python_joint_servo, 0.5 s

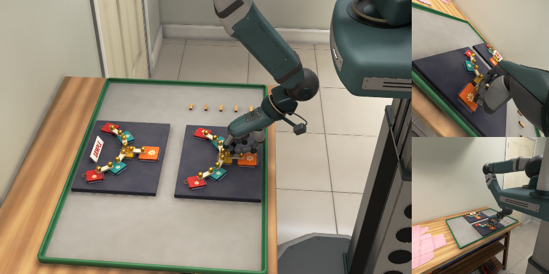R joints -10 81 138 -83 1, 333 64 35, 11 3 -99, 98 16 12, 0, tips 18 40 102, 20 53 103, 6 40 64. Torso joints 875. Base. Camera 317 1045 945, 8 -75 -66, -100 -10 -1
arm.servo_j([-0.173, 1.411, 2.417, -1.445, 0.010])
arm.gripper.move(0.000)
arm.move_thumb(0.018, 0.040, 0.102)
arm.move_index(0.020, 0.053, 0.103)
arm.move_middle(0.006, 0.040, 0.064)
torso.move(0.875)
base.move(0.000, 0.000, 0.000)

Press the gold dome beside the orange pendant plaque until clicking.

arm.servo_j([-0.176, 1.372, 2.444, -1.426, 0.000])
arm.move_thumb(0.017, 0.042, 0.105)
arm.move_index(0.019, 0.050, 0.107)
torso.move(0.874)
